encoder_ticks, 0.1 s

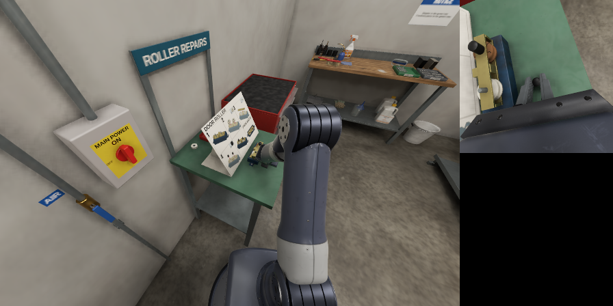R joints -8 44 95 116 -19 87, 603 10 20, 54 -22 -82, -36 -93 2, 17. Torso joints 522. Base. Camera 21 162 669, 69 7 -72, 11 -99 0
1958,2554,3134,3367,1832,3034,17,522,0,0,2048

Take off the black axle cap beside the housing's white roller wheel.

1959,2553,3135,3369,1832,3031,32,522,0,0,2048
